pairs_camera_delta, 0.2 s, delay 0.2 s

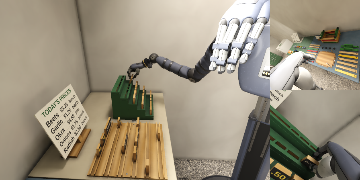R -25 -99 1273, -32 80 51, -94 -32 -8, 7, tips 15 35 124, 23 58 125, 7 57 126, -11 43 56, -22 42 51. L 204 -67 367, 3 91 41, 72 -31 62, 96, tips 15 12 123, 21 -106 124, 4 -106 125, -13 -107 122, -28 -104 102. Base. Camera 633, -3 -91 -41

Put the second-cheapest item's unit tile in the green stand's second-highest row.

R: position x=-8 y=+6 z=+4 rotation rx=-3.8 ry=+3.0 rz=-8.6 grip=-7 thumb thumb_x=+2 thumb_y=+15 thumb_z=-5 index index_x=+0 index_y=-6 index_z=-2 middle middle_x=-1 middle_y=-7 middle_z=-3 ring ring_x=+0 ring_y=+0 ring_z=+0 little little_x=+0 little_y=+0 little_z=+0 | L: position x=+0 y=+0 z=+0
